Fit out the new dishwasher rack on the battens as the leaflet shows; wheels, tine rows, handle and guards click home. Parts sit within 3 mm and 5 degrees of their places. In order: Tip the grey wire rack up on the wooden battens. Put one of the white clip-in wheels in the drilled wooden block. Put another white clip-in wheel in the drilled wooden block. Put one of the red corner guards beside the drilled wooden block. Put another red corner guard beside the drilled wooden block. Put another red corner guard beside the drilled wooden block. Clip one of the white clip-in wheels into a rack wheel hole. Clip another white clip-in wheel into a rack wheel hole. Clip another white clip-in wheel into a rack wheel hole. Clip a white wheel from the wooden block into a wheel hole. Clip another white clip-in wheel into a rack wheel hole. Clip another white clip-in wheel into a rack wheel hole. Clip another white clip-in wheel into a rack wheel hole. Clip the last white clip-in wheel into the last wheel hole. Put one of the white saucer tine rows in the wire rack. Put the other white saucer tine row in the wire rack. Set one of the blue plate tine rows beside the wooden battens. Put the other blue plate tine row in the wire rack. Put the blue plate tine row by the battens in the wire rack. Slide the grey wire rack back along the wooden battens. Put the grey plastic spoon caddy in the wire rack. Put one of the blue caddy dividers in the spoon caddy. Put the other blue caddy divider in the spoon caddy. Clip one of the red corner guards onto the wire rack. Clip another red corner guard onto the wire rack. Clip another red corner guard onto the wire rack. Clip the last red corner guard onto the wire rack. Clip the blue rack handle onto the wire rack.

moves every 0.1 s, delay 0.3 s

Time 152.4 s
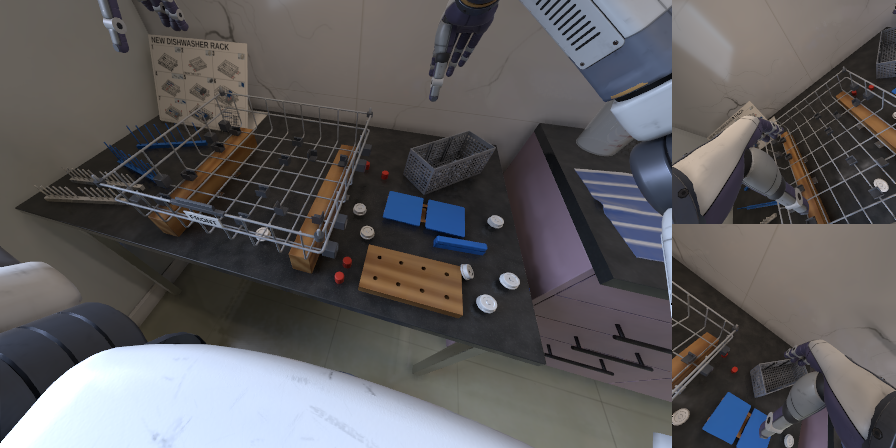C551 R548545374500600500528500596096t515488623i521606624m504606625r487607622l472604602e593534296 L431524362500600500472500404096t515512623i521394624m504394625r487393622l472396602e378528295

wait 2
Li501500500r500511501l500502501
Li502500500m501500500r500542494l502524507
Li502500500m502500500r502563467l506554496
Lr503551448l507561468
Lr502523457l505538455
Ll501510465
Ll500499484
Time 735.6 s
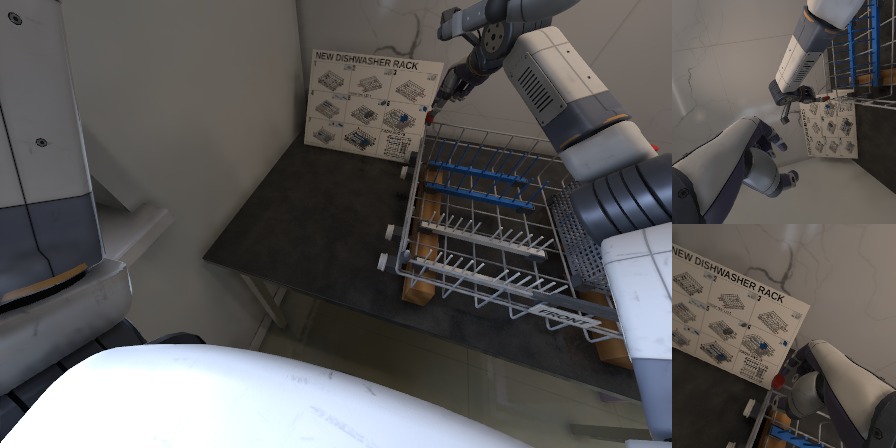C551 R564571403471595510531500595019t515523625i515570625m506543574r490540566l479539559e591551299 L534515329446551567425506434020t515478624i515429626m507456574r490460566l479461560e461481298

R500511501
R500509500
R500506500
R500503500
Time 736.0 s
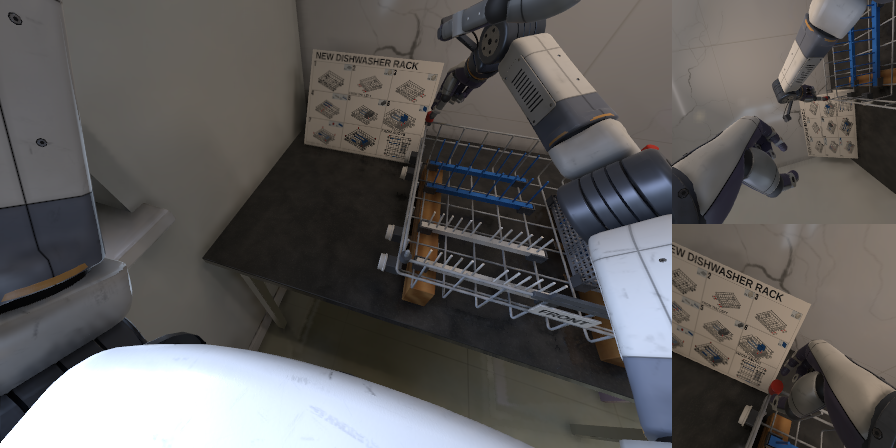C551 R565575406471595510531500595019t515523625i515570625m506543574r490540566l479539559e588552300 L534515329446551567425506434020t515478624i515429626m507456574r490460566l479461560e461481298

hold
Rt500508499i500496500
hold
Ri500496500
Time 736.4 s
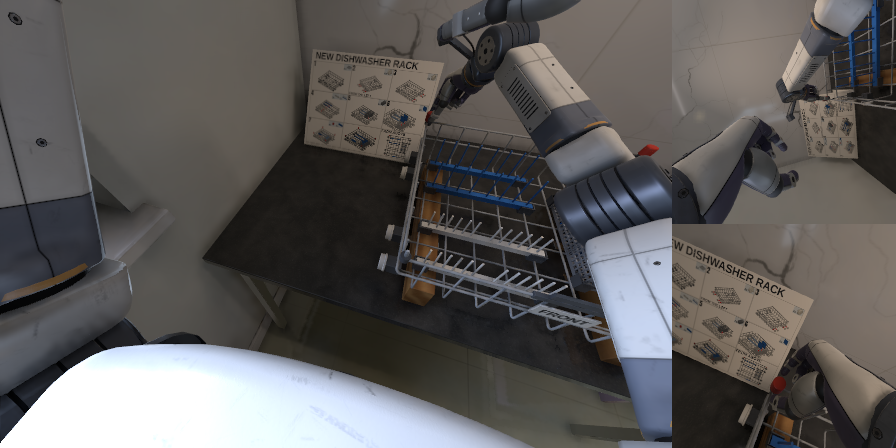C551 R565577406471595510531500595019t515523625i515570625m506543574r490540566l479539559e589554300 L534515329446551567425506434020t515478624i515429626m507456574r490460566l479461560e461481298

Rt500499500i500496500
Ri500496500
Ri500495500
Ri500495500
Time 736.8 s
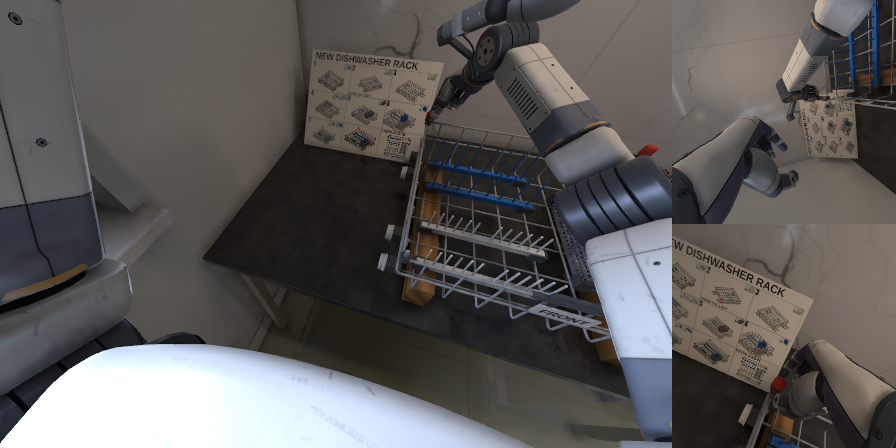C551 R565577406471595510531500595012t514528624i515567625m506543574r490540566l479539559e589554300 L534515329446551567425506434020t515478624i515429626m507456574r490460566l479461560e461481298

Ri500495500
hold
Rt501507499i501494498r500500499
Rt502512497i502489496m500500497r500500497l500501498
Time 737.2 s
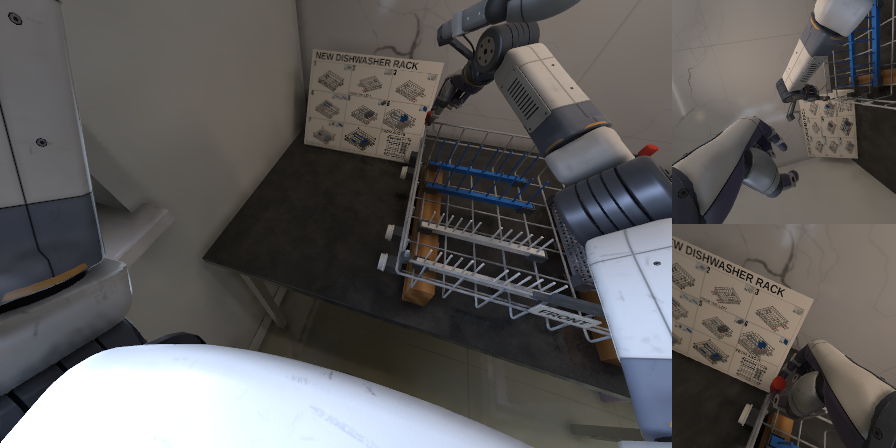C551 R565577406471595510531500595011t514526624i515562626m506543574r490540566l479539559e589554300 L534515329446551567425506434020t515478624i515429626m507456574r490460566l479461560e461481298

Rt501510498i501491497l501500497
Rt501511498i502490497m500500497r500500497l501500497
Rm500500497r500500497l501501498
Rm500500497r500500497l500500498
Rm500500497r500500497l500500498
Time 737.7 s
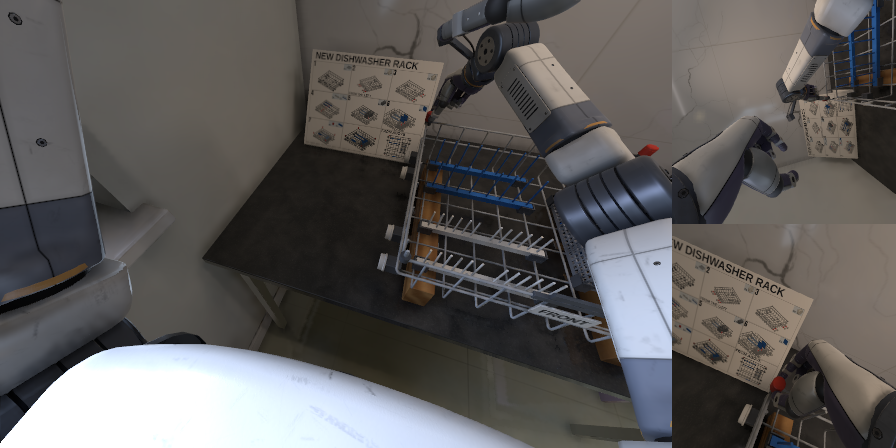C551 R565578406471595510531500595008t515528624i516560625m507544572r490540563l479539557e589554300 L534515329446551567425506434020t515478624i515429626m507456574r490460566l479461560e461481298

R499498500t502507498i501492497m500500497r500500497l500500498
R499497500m500500497l500501498
R499497500m500500497r500501498
Rt501509498i501490497m500500497l500501499
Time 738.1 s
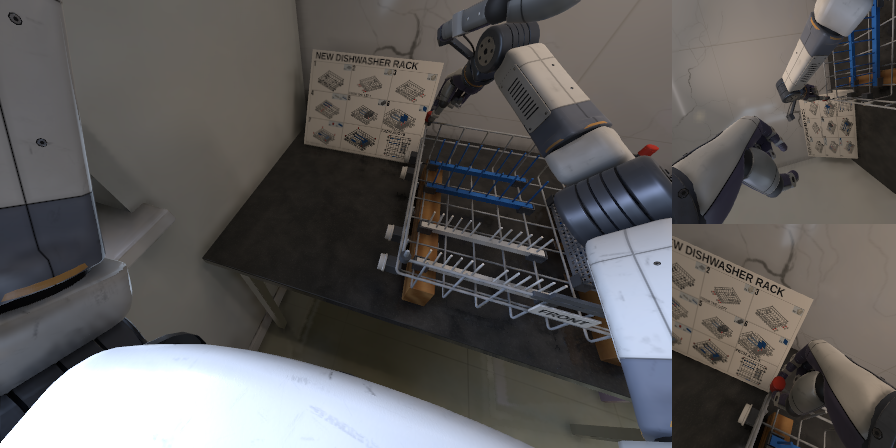C551 R565577406471595510531500595008t514529624i516560626m507544568r490540560l479539554e589554300 L534515329446551567425506434020t515478624i515429626m507456574r490460566l479461560e461481298

Rt502512497i502489497m500501498l500501499
R500497500t502513497i502487496m500501498r499501499l500501499
Rt503515496i503485495l500501499
Rt502512497i501488496r500501499
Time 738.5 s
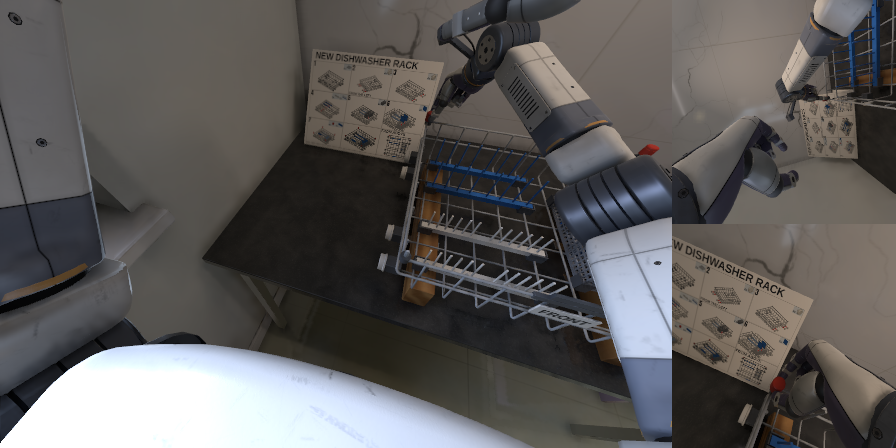C551 R565577406471595510531500595008t514528624i516560625m507544564r491541558l479541552e588553300 L534515329446551566425506434020t515478624i515429626m507456574r490460566l479461560e461481298

Rt500504499i500497499r501500500
R499497499t500499500i500502500m500500501l500499501
Rt500497500i500504500r500499501
Rt501495500i500505500
Rt501492500i499510500m500500502r500499504l501499503
Rt501497500i499508500m500497505r500499504l501499504
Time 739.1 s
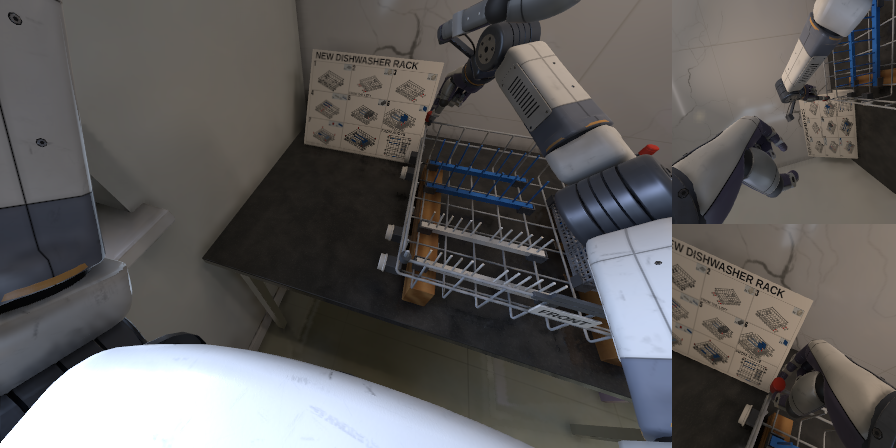C551 R565577406471595510531499595011t513527624i516562626m507545563r491541557l478541552e589553300 L534515329446551567425506434020t515478624i515429626m507456574r490460566l479461560e461481298

Ri500505500m500500506r500499504l500499503
Ri500501500m499500506r499501504
Rm499501506r499501504l500500502
Rm500500502
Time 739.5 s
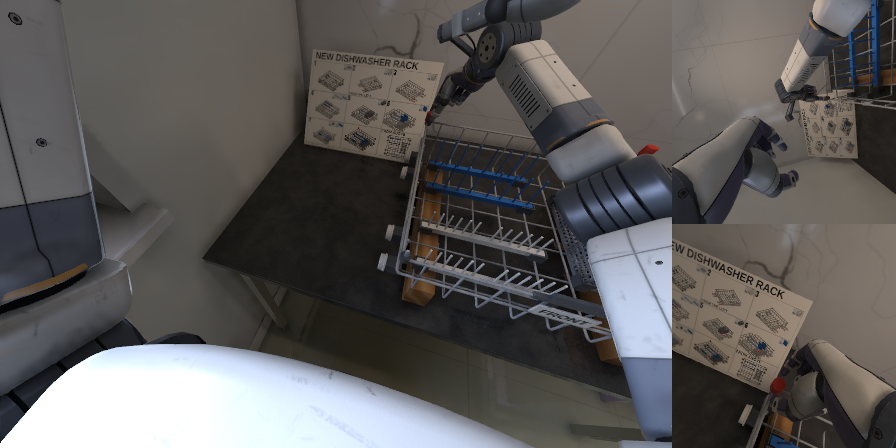C551 R565576406471595510531499595020t514522624i515571626m507543567r491540561l479540555e589553300 L534515329446551567425506434020t515478624i515429626m507456574r490460566l479461560e461481298

R500501500m500500502r500500502
Rl500500502
R500501499m500500502
R499500499
